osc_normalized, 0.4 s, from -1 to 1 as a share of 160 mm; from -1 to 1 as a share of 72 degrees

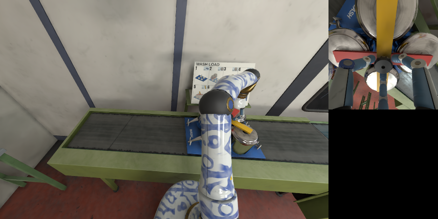R 542 -202 195, 0 0 -100, 30 -95 0, 43, tips 0 -29 145, 26 15 145, -26 15 146. Base. Camera 23 155 705, 73 4 -68, 6 -100 0

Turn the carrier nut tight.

[0.000, -0.004, -0.001, -0.006, -0.004, 0.647, 0.38, 0.000, -0.006, 0.000, 0.000, 0.000, 0.000, -0.014, 0.009, 0.002, 0.000, 0.000, 0.000]
